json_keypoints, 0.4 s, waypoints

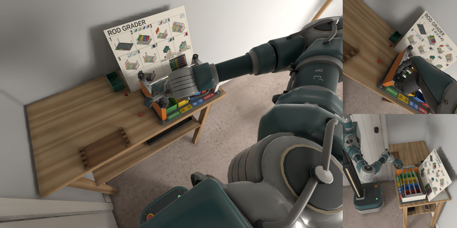R 433 -196 133, 0 0 -100, 100 5 0, 20, tips 13 29 124, 25 64 125, 6 64 125, -10 41 57, -21 40 53. Base. Head -32 59. Camera 109 -41 632, 44 -27 -85, -53 -85 0
{"arm": {"points": [433.3, -195.8, 252.8, 412.7, -196.6, 132.9, 452.7, -194.5, 132.7], "thumb": [13.0, 28.8, 123.9], "index": [24.5, 63.6, 124.8], "middle": [6.4, 64.1, 124.6], "ring": [-9.5, 41.0, 57.4], "little": [-21.1, 39.6, 52.7]}, "base": [0.0, 0.0, 0.000], "head": [-0.559, 1.022]}

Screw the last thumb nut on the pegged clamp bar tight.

{"arm": {"points": [435.5, -196.0, 252.9, 426.6, -186.5, 132.9, 445.0, -204.3, 132.9], "thumb": [18.4, 59.1, 111.0], "index": [21.8, 48.8, 119.8], "middle": [5.2, 51.4, 118.5], "ring": [-10.5, 42.1, 56.0], "little": [-21.1, 40.7, 51.3]}}
